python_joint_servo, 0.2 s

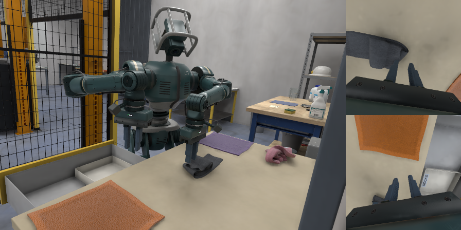R joints 83 59 -74 92 -94 100 -103, 487 -347 295, 1 0 -100, -71 -70 0, 26. L joints 89 -16 -97 45 -86 85 -94, 506 -125 228, 0 0 -100, 42 -91 0, 27. Torso joints 378. Base. Camera 1120 -565 568, -85 48 -24, 47 88 8
right.servo_j([1.440, 1.035, -1.283, 1.607, -1.636, 1.742, -1.796])
right.gripper.move(0.026)
left.servo_j([1.554, -0.275, -1.685, 0.790, -1.509, 1.482, -1.645])
left.gripper.move(0.027)
torso.move(0.378)
base.move(0.000, 0.000, 0.000)

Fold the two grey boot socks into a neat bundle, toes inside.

left.servo_j([1.558, -0.255, -1.684, 0.825, -1.508, 1.483, -1.630])
